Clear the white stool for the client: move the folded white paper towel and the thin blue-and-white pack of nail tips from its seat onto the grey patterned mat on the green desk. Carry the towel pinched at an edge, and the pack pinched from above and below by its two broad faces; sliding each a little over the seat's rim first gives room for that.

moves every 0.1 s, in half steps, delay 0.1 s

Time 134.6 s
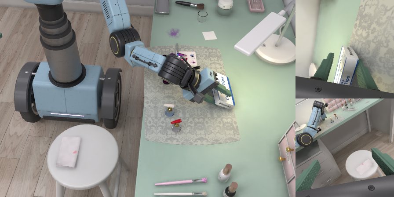C552 R379668426586536464457515411110e300695495 L569694401581559500441581499046e486686459

hold
L502500501501500504503
L502502501499502510510
L500502500499502515500
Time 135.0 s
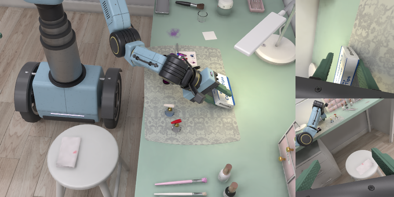C552 R379668426586536464457515411110e300695495 L569694401579561501439579499055e486686459

L496502501501500517500
L487502500501500515500
L479498499501500511500
L472494501500500506500
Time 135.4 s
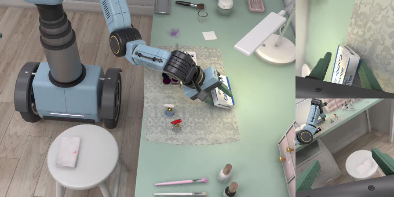C552 R379668426586536464457515411110e300695495 L567694401572570500430572499056e486683456

L468488502501500503503
L466472501
L462456500
L453450501500504500500
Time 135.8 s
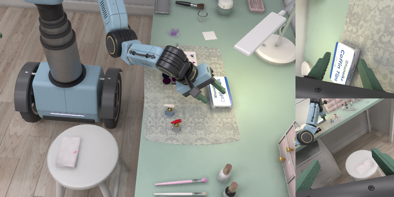C552 R379668426586536464457515411110e300695495 L559688401571570500430571500059e482684455

L441454501500508500500
L423472504500514500500
L407488507500520500500
L398502508500522500500e435536525
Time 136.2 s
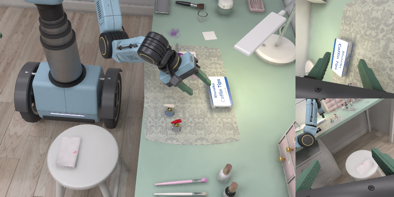C552 R379668426586536464457515411110e300695495 L543681402571570492430571507059e473688456

L392508508502522501500
L390508508502522501500
L390508508500524500500e424526534
L391508506500524500500e411520534
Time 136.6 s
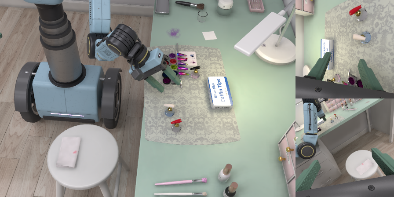C552 R379668426586536464457515411110e300695495 L522683403569571482432571518059e462693461

L390508508500524500500e420516537
L392510508500524500500e448520544
L390510508500524500500e460518546
L391510506502524501500
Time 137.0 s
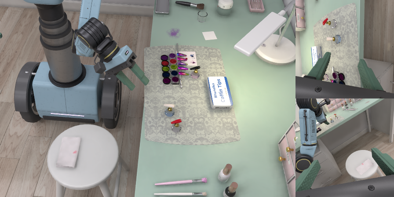C552 R379668426586536464457515411110e300695495 L495684405563570468437571531059e443699472

L393514505502524501500
L405530502500526500500e477520549
L417548496500528500500e510528552
L430570487500532500500e530532556
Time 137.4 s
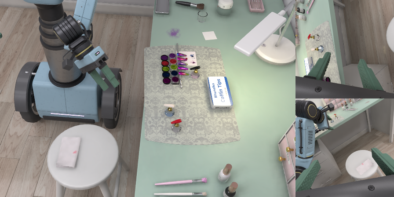C552 R379668426586536464457515411110e300695495 L475689405557570458443571542059e438701480

L439586480500534500500e528528562
L446594478500534500500e538526557
L446598478501536503500e551524549
L447602480501536503500e547520543
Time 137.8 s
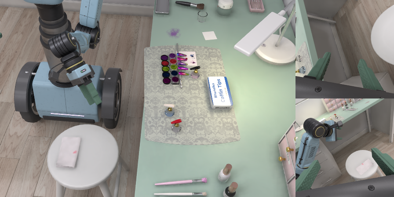C552 R379668426586536464457515411110e300695495 L462707401545570445456571555059e444708492

L447600480500536500500
L448598479500536500500
L448598479500534500500
L447598480500534500500
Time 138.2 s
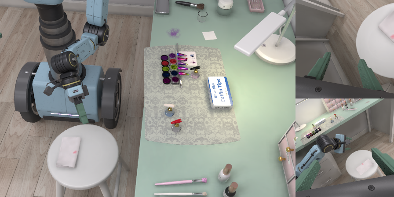C552 R379668426586536464457515411110e300695495 L449732396527571435474571565059e453711501

L449598481500536500500
L449598481500536500500
L450594479500534500500
L454586480499528502500
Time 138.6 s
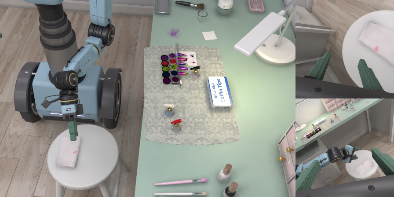C552 R379668426586536464456515411110e300695495 L437753392509571430491571570059e458711500

L461578485499522502500
L471562486500514500500
L478546489
L485528493
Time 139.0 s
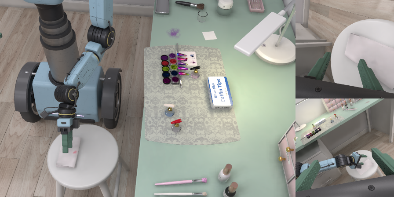C552 R379668426586536464456515411110e300695495 L430767389501571429499571571059e457710495

L492518497
hold
hold
hold
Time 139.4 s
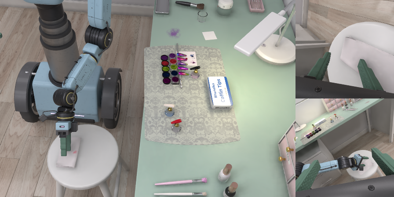C552 R379668426586536464457515411110e300695495 L429770389501571429499571571059e456710494

L500502500
L500508500
L501510498
L500510500
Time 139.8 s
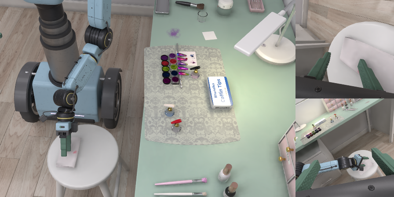C552 R379668426586536464457515411110e300695495 L429771389501571429499571571059e456710494

L500510500
L500510500
L500510500
L500510500
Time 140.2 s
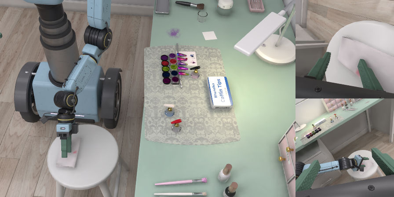C552 R379668426586536464457515411110e300695495 L429773389501571429499571571059e455710493

L500510500
L500500500
hold
hold
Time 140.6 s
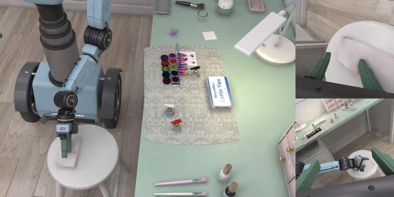C552 R379668426586536464457515411110e300695495 L429773388501571429499571571059e455709493

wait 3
L500502500
L499504502
L502504507500502500500
L504504514500504500500
L506504525500506500500
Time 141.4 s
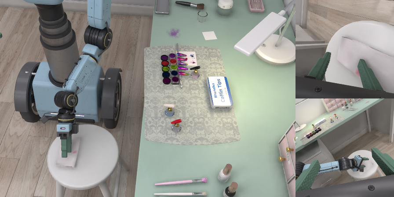C552 R379668426586536464457515411110e300695495 L429773390500570429500571570059e456710494

L509504537500510500500
L511506544500512500500
L512506546502512501500
L513506551503514499500
